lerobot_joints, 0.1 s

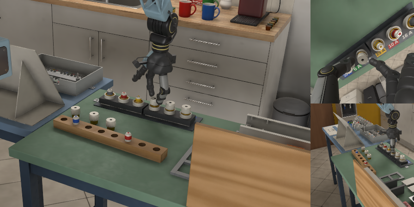R joints 13 71 12 72 -13 36 -56, 868 -69 88, 5 6 -100, 53 84 8, 40, tips 0 -32 176, 30 123 159, 0 31 178, -30 124 157. Torso joints 786. Camera -410 -792 742, 79 45 -43, 51 -86 5
{"j1.pos": 13.3, "j2.pos": 71.1, "j3.pos": 12.3, "j4.pos": 72.2, "j5.pos": -13.3, "j6.pos": 35.7, "j7.pos": -56.4, "grip.pos": 26, "thumb_x.pos": 0.0, "thumb_y.pos": -32.3, "thumb_z.pos": 175.9, "index_x.pos": 30.3, "index_y.pos": 122.7, "index_z.pos": 158.8, "middle_x.pos": 0.0, "middle_y.pos": 30.6, "middle_z.pos": 178.4, "ring_x.pos": -30.3, "ring_y.pos": 124.4, "ring_z.pos": 157.3, "t1.pos": 786.4}

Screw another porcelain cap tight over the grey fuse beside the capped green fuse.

{"j1.pos": 16.3, "j2.pos": 72.8, "j3.pos": 17.8, "j4.pos": 69.8, "j5.pos": -19.7, "j6.pos": 40.3, "j7.pos": -77.6, "grip.pos": 26, "thumb_x.pos": 0.0, "thumb_y.pos": -32.9, "thumb_z.pos": 175.8, "index_x.pos": 30.3, "index_y.pos": 125.2, "index_z.pos": 156.4, "middle_x.pos": 0.0, "middle_y.pos": 30.9, "middle_z.pos": 178.3, "ring_x.pos": -30.3, "ring_y.pos": 123.9, "ring_z.pos": 157.2, "t1.pos": 785.1}
